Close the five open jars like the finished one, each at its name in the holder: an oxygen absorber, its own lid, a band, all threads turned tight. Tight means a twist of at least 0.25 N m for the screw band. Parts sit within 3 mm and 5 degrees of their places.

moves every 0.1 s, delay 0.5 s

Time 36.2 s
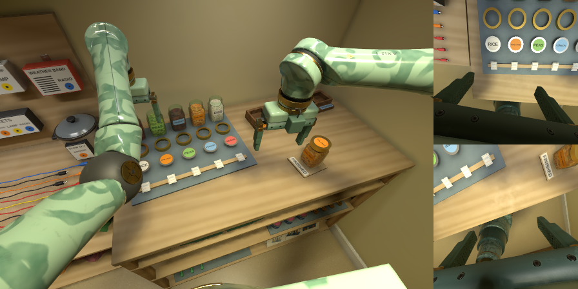C549 R539597334500600500599500516110e604534302 L439597354499600500599501517110e455570290 E491548

hold
R500500499 B500499502
B499497508
L500499499 B498495517
B497492527
R500499499 B496489535
B495487542
B494484550
B493482557
B493480563
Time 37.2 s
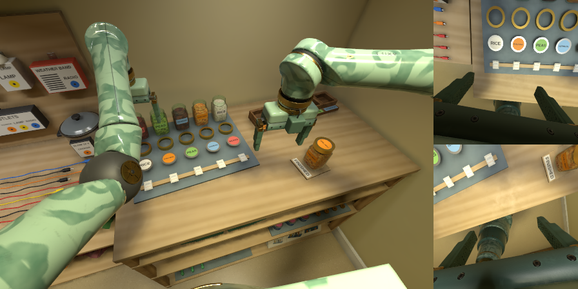C549 R539597334500600499599500516110e604534302 L439597354499600500599501517110e455570290 E491548

B492479568
B492477572
B492476577
B492474581
B491474582
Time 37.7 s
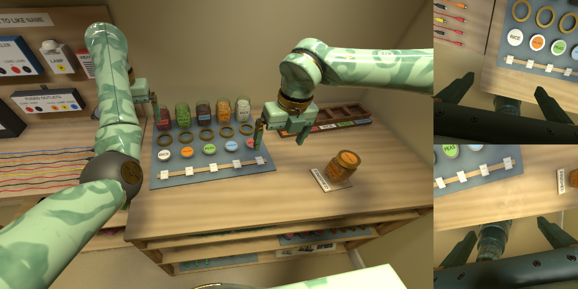C548 R539597334500600499599500516110e604534302 L439597354500600500599501517110e455570290 E491548

B491474582
B491474582
B491474582
B491474582
B492475579
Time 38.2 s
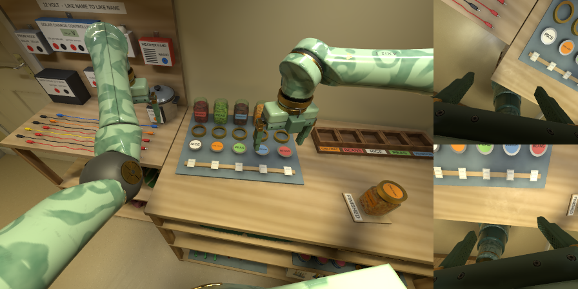C549 R539597334500600499599500516110e604534302 L439597354500600500599500517110e455570290 E491548

B492476575
B492478569
B493480565
B494482559
B494483553
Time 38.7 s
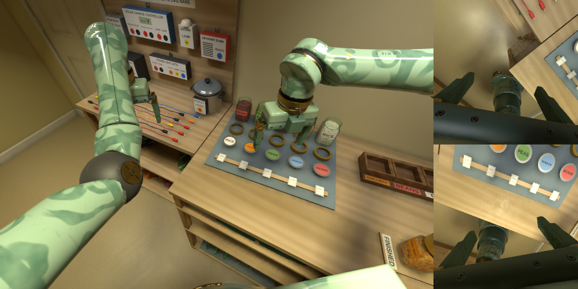C548 R539597334500600499599500516110e604534302 L439597354500600500599500517110e455570290 E491548

B494485545
B495488537
B497491529
B498494521
B498497512
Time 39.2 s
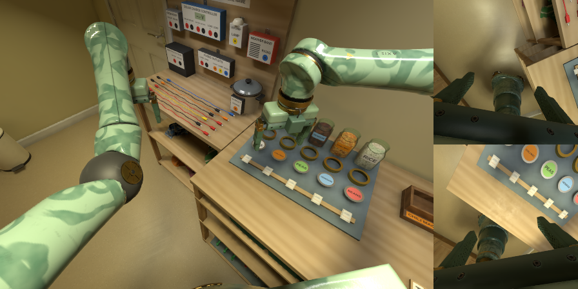C549 R539597334501600499599500516110e604534302 L439597354500600500599500517110e455570290 E491548

hold
hold
hold
hold
hold
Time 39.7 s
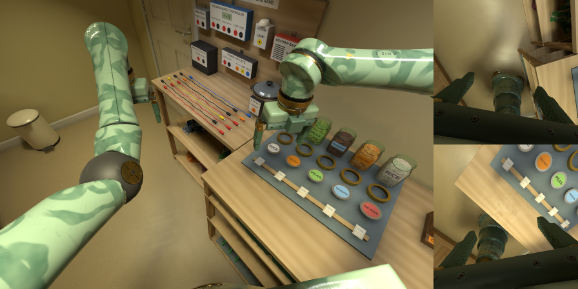C549 R539597333500600499599500516110e604534302 L439597354500600500599500517110e455570289 E491548

hold
hold
E495500
E475498
E444496
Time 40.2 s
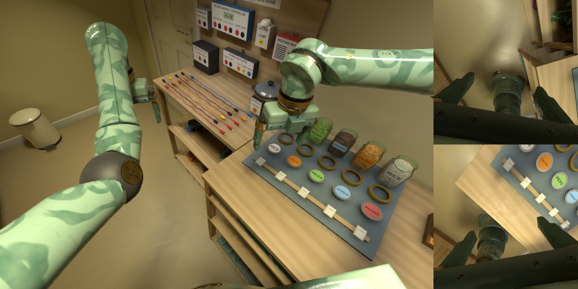C549 R539597334500600499599500516110e604534302 L439597354499600500599501517110e455570290 E491548

E409494
E383492
E369491
E372492
E391493
E424495
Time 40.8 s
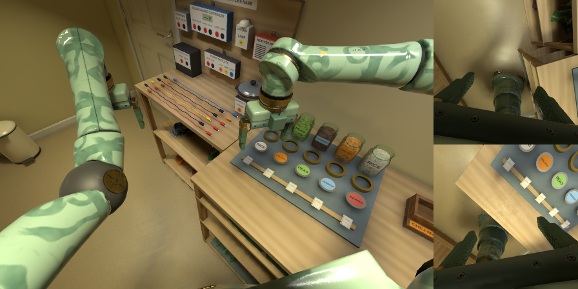C548 R519597339501600500594500535110e588534320 L416597341500600500594501535110e444570280 E480547

hold
hold
hold
hold
hold
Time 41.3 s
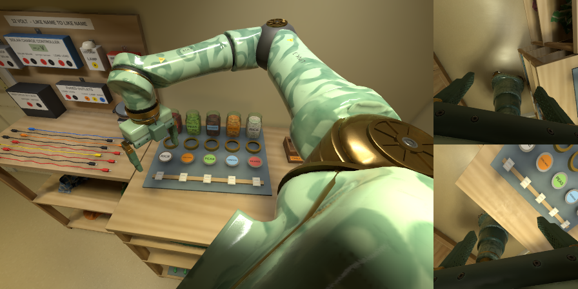C545 R450598330501600500556500583110e517535355 L365598271500600499556501583110e423571238 E444545

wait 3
R501500498499501500500
R501500495497504501500
R501500493494507501500e504501501
R500500490491510501500e507500502
R500500487489512502500e508501502
R500499484487515502500e509503502
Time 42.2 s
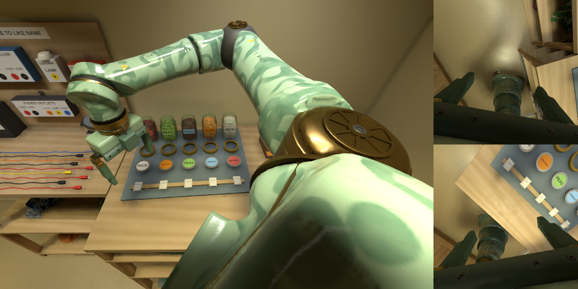C545 R443598326501600500551500586110e509536356 L363598263500600499550501586110e423571233 E441545

R499497482484519501500e513504503
R498495480481523501500e512504502
R496491478478526500500e514504502
R494487478475529498500e518505503
R491482480472533497500e518506502
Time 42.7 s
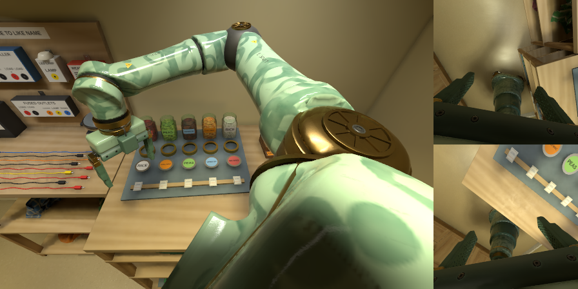C545 R443598321497599485564513575110e513536357 L363598263500600499550501586110e423571234 E441545

R488478483469536495500e520505502
R484472488466539493500e521505501
R482468495463541491500e524505501
R479464504459544489500e525505500
R478463515456545487500e525507499
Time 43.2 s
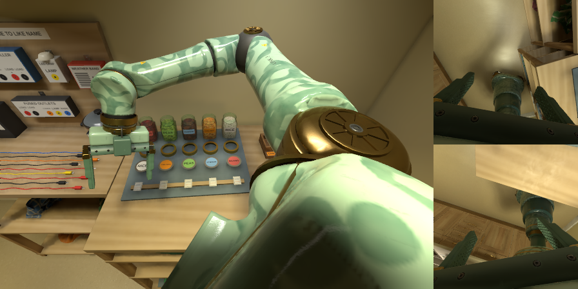C545 R441594310483587453590533528110e520539358 L363598263500600499550501586110e423571233 E441545

R477463528452546485500e525505498
R479466541449546485500e525505497
R484471554446547485500e527504496
R490479565443547485500e528503495
R498488574441546486500
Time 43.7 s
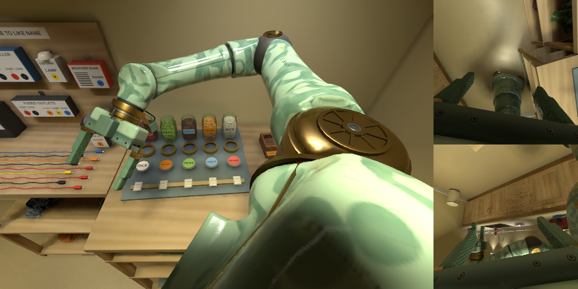C545 R431578308448552432581505442110e532541358 L363598263500600499550501586110e423571233 E441545

R508498579440546487500
R520510581439547489500
R531519578440547491500
R542529573441547493500
R552535565444548495500
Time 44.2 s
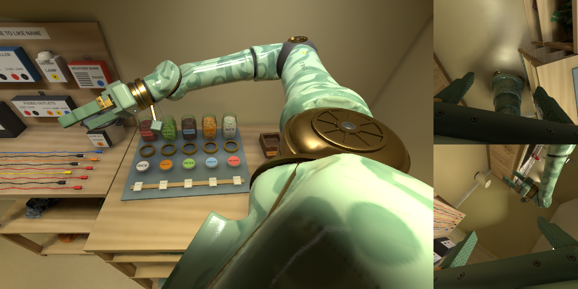C545 R423564335408517464509420440110e546543356 L363599263500600499550501586110e423571233 E441545

R560540554448548496500
R565541542452547497500
R568538529458545496500e521497489
R569533519463542495500e521498489
R567527509468538494500e519497488
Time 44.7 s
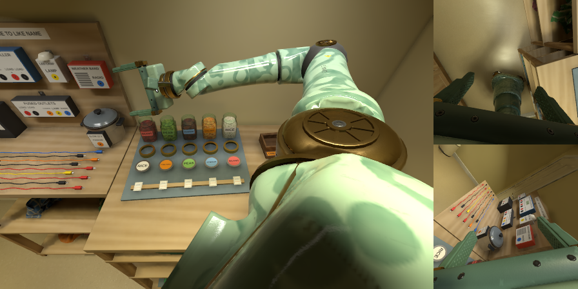C545 R437573376407529525488416553110e560543351 L363599263500600499550501586110e423571233 E441545

R563520501473534494500
R558514494476530493500
R553508490479525492500
R547503487482520492500
R541500486484517493500
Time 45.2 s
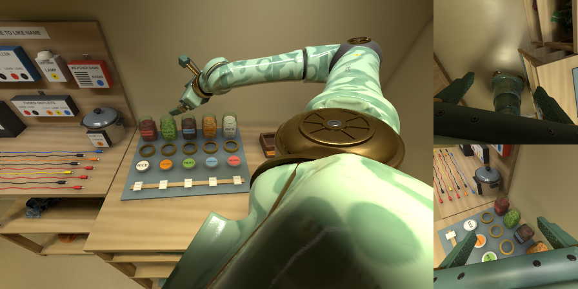C545 R472591393444567549548477585110e572540345 L363598262500600499550501586110e423571233 E441545

R535497485486514493500
R530495485488511494500
R525494486490509495500
R520494488492507495500
R515495490494505496500
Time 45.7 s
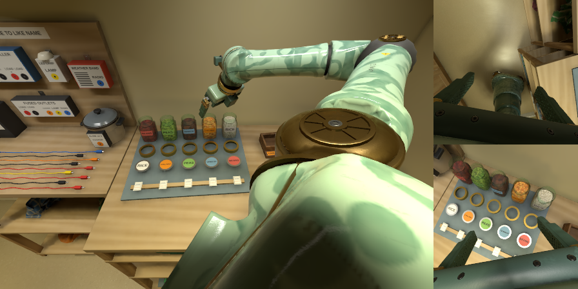C545 R500597389475589537582499557110e579536338 L363598263500600499550501586110e423571233 E441545

R511496493495503497500
R507497495
R503498498
R501499499
R500500500500501500500
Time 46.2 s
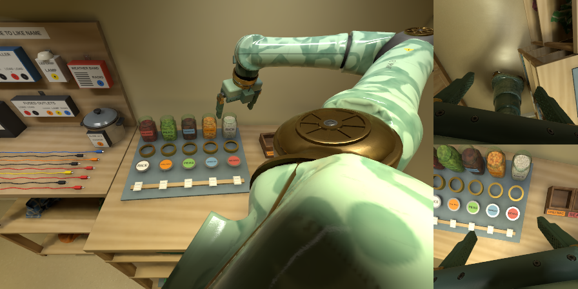C545 R514595383489597523591500542110e583533335 L363598263500600499550501586110e423571233 E441545

hold
hold
R500501499 L500502500
R501507499e497492500 L500508500e502506503
R501516499499500500500e493488500 L500516499e502516504
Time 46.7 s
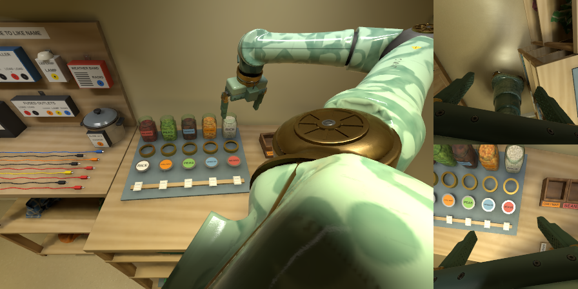C545 R516594381492598519592500540110e583532334 L363598263500600499550501586110e423571233 E441545

R500523500e490490500 L500523500e500524502
R499525500e489494500 L499527501e498527499
R500522500e491499499 L499526500e497525499
R500519499e492502499 L499523499499500499500e497522500
R501519499e491502499 L499524500e497522501
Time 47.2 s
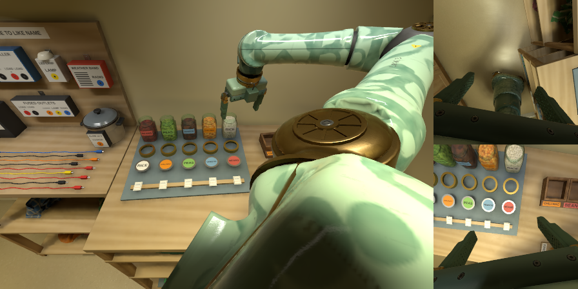C545 R517595381492598519592500539110e582527334 L363599263500600499550500586110e423572234 E441545

R501519499e490502499 L499525501500500499500e498522502
R500519500e490501499 L499525501500500499500e498522502
R500518499e488500498 L499524500499500499500e498522502
R501513499e488498496 L499518500499500499500e499519505
Re489493496 L500509500e500511505
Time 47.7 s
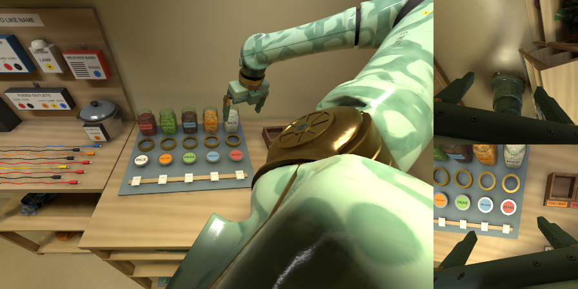C545 R518596380492598519592500539110e579516333 L364601262501600498550501586110e424575233 E441545

hold
hold
hold
hold
R500503514500500500470
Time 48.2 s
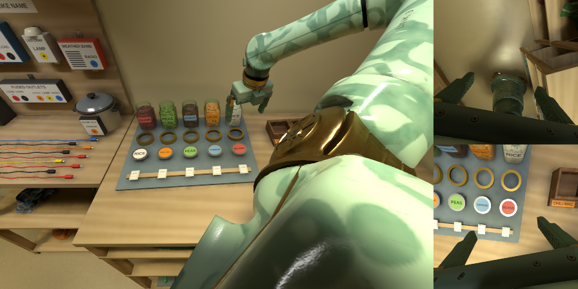C545 R521594378492598519592500539110e575504330 L366603261503600498550501586110e426574233 E441545

R500504529
R500506543
R500507553
R499508557
R499508558
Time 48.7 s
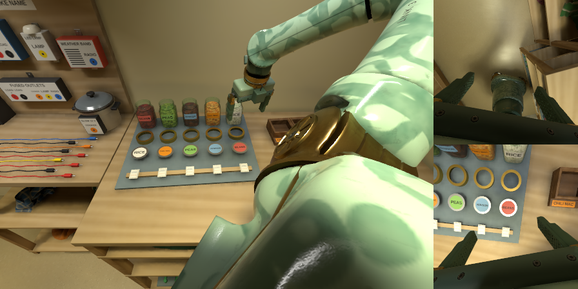C545 R521594379492598519592500539109e575504331 L366603261503600498550501586110e426574233 E441545

R498507558
R498505556502499500500
R500505546
R502505533
R500502517
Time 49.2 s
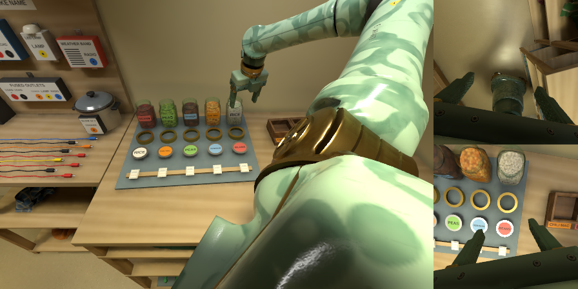C545 R521597405492598518592500539080e568522344 L366603261503600498550501586110e426574233 E441545

R499499506501501499500
hold
R500499500
R500501500501500500500
R497510502
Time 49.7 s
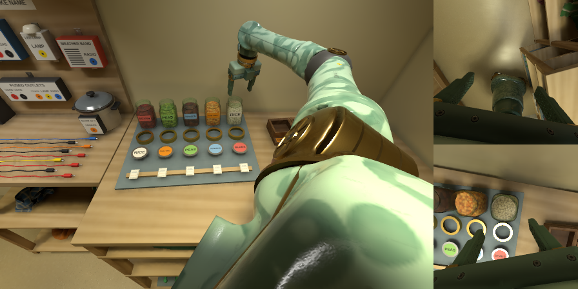C545 R521601427491598518592501540080e556551352 L366603260503600498550501586110e426574233 E441545

R495519504501500500500
R494523505
R495521505501500500500
R496517505
R497515505
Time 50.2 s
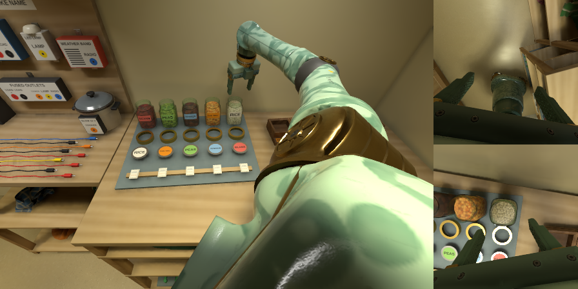C545 R521602428492598519592500539080e555552352 L366603261503600498550501586110e426574233 E441545

R498513506
R498512505
R499507503
hold
hold
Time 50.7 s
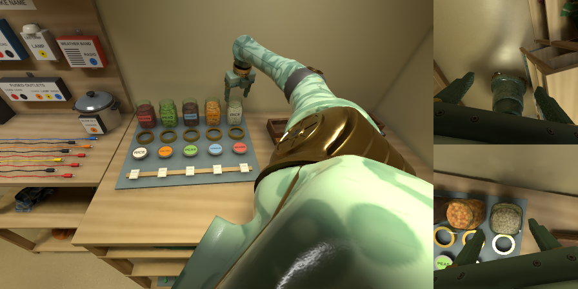C545 R518613431492598520592500539080e548559353 L366603261503600498550501586110e426574233 E441545

R500499499500500500474
hold
hold
hold
hold
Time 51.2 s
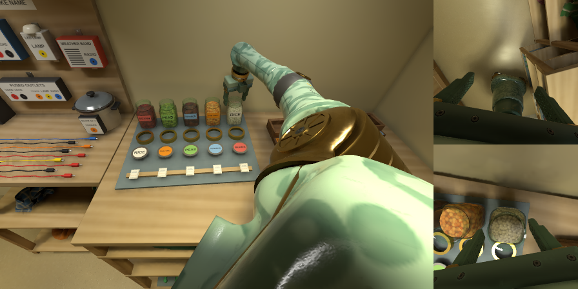C545 R517617433492598520592500539080e545560353 L366603261503600498550501586110e426574233 E441545

hold
R501488499
R504478496
R515472487
R524472476e552454490
R528474469500498500500e548422486
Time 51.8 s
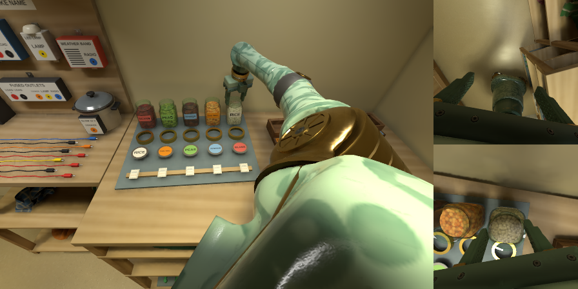C545 R517617433492598520592500539065e544560353 L366603261503600498550501586110e426574233 E441545

R528478465e531412485
R528481468499500499500
R525484474499500499500
R517489484
R509494493
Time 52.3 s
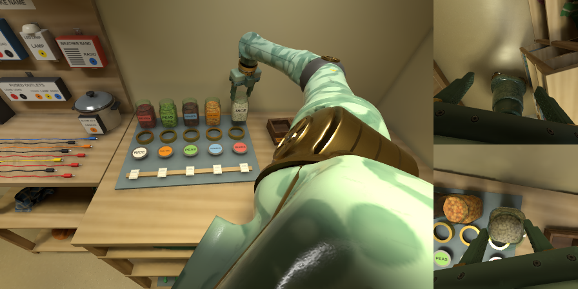C545 R525606425491598520591500541065e562541350 L366602260503600497550501586110e425573233 E441545

hold
hold
hold
hold
R500496498
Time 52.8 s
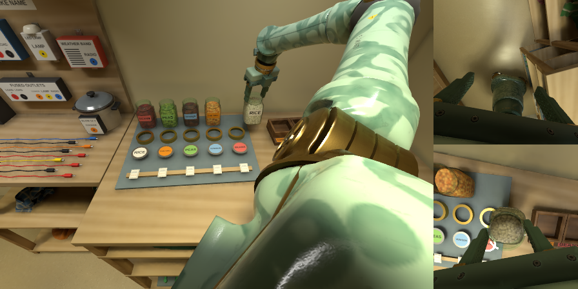C545 R535600414491598519591500542065e568520343 L366603260503600497550501586110e425574233 E441545

R500495498
hold
hold
hold
B499499500
B495497500
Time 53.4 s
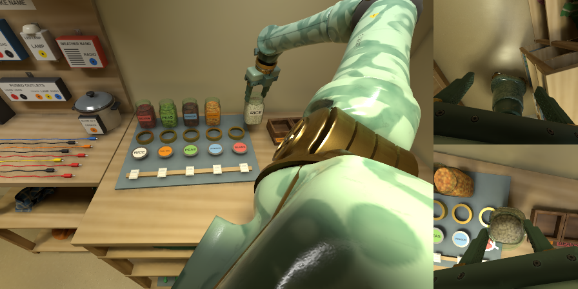C545 R535600414491598519591500542065e569519343 L366603260503600497550501586110e426574233 E441545

B490494500
B485491500
B481489500
B477486500
B473483501
B469481501
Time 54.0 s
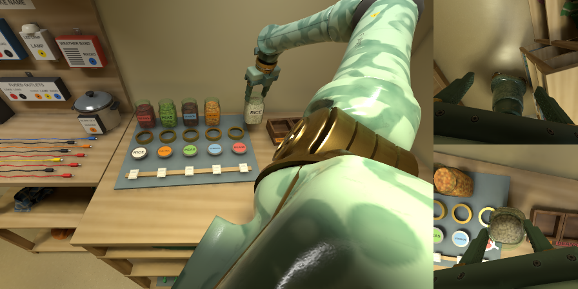C545 R535600414492598519591500542065e570519342 L366603260503600497550501586110e426574233 E441545

B466479501
B464478500
B462477500
B460476500
B459475501
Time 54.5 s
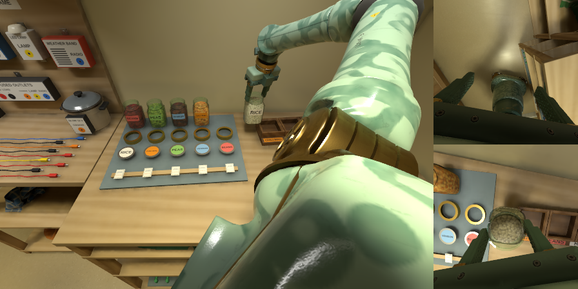C545 R535600414491598519591500542065e569519342 L366603260503600497550501586110e426574232 E441545

B458474501
B459475501
B460476500
B462477500
B463477501
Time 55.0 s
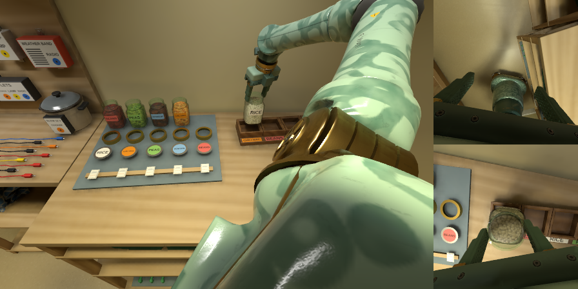C545 R535600414491598519591500542065e569519343 L366603261503600497550501586110e426574233 E441545

B466479501
B468481500
B472483500
B476485501
B481488501
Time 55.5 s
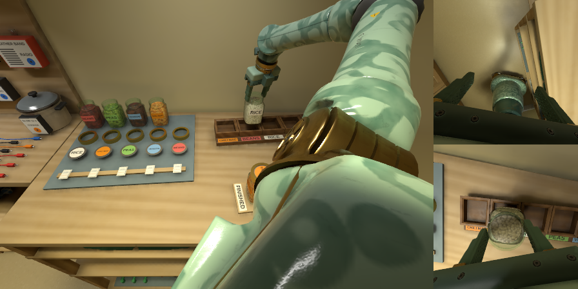C545 R535600414491598519591500542065e569519343 L366603261503600498550501586110e426574233 E441545

B485491500
B490494500
B494497500
hold
hold
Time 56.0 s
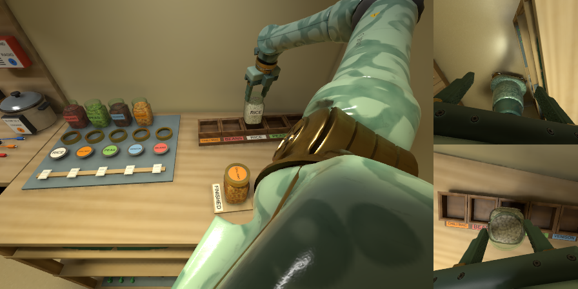C545 R535600414491598519591500542065e568519343 L366602260502600497550501586110e425574233 E441545

hold
hold
hold
R496501505
R493506510500499500500
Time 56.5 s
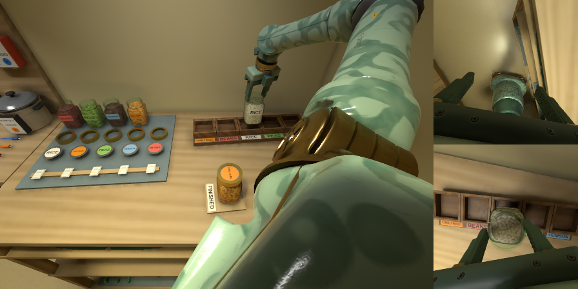C545 R535600414491598519591500542065e569519343 L366603260503600498550501586110e426574233 E441545

R494511508
R499513502
R500514499
R501514498
R500514498
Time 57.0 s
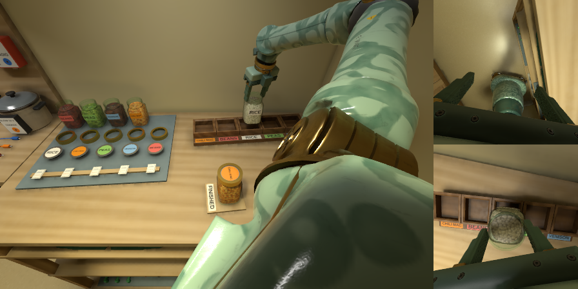C545 R533602417491598519591500542065e568523345 L366603261503600498550501586110e426574233 E441545

R500512499
R500506499
hold
hold
hold
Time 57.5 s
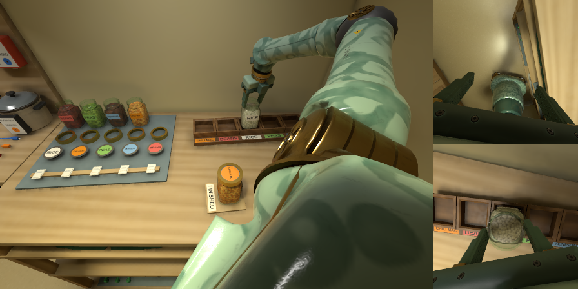C545 R533611417491598519591500542065e567528346 L366603260503600498550501586110e426574233 E441545

R500500499499500500514
hold
R500500499500500500500
hold
R501498499
R501490499
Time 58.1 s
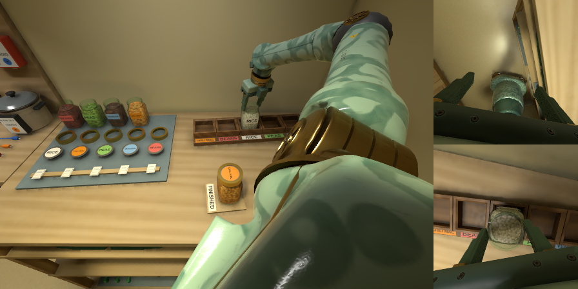C545 R533613417491598519591500542067e566530347 L366603261503600498550501586110e426574233 E441545

R500482500
R496481503
R491485507500501500500
R482491514500502500500
R475494520500502500500
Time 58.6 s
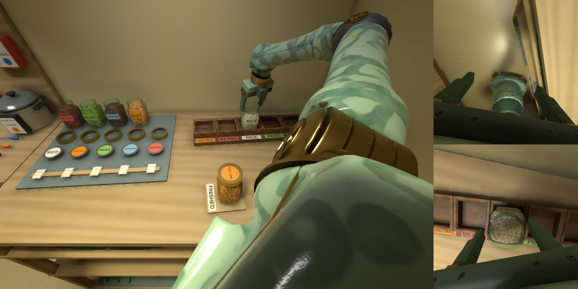C545 R533612417491598519591500542079e566529347 L366603261503600498550501586110e426574233 E441545

R478497520500502500500
R485499515501502500500
R492499507501502500500
R497499502
hold
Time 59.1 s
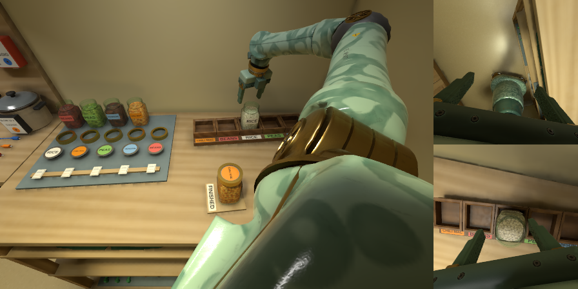C545 R527605422491598519591500541079e563538349 L366603261503600498550501586110e426574233 E441545

hold
hold
hold
hold
hold
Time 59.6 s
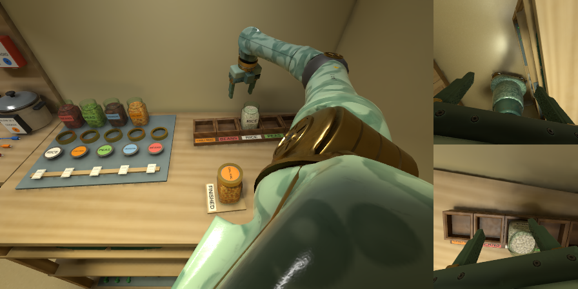C545 R522605427492598518593501538079e558549351 L366603261503600498550501586110e426574233 E441545

R500500500
hold
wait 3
B502501500
B504502500
B506504500
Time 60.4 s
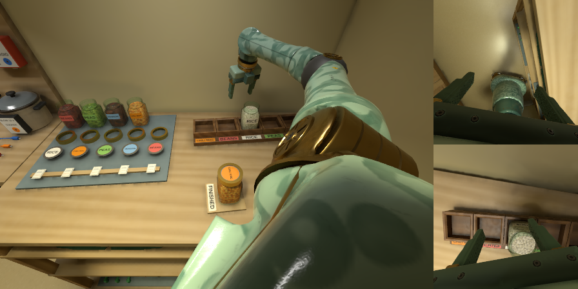C545 R522605427492598519592501538079e558549351 L366603261503600498550501586110e426574233 E441545

B508505500
B510506500
B512507500
B515509501
B516509501
B518510500
B519511500
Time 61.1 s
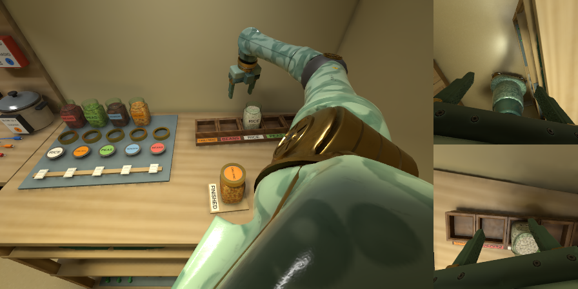C545 R522605427492598519592501538079e557549351 L366603261503600498550501586110e425574233 E441545

B521513500
B523514501
B524514500
B525514500
B527516500
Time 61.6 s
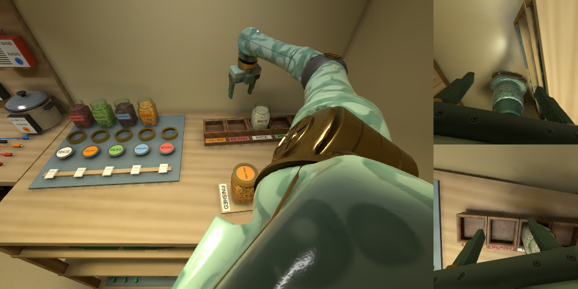C545 R522605427492598519592501538079e557549351 L366603261503600498550501586110e424574233 E441545

B528517501
B528517501
R499499499 B529517501
B530517500
B530517500
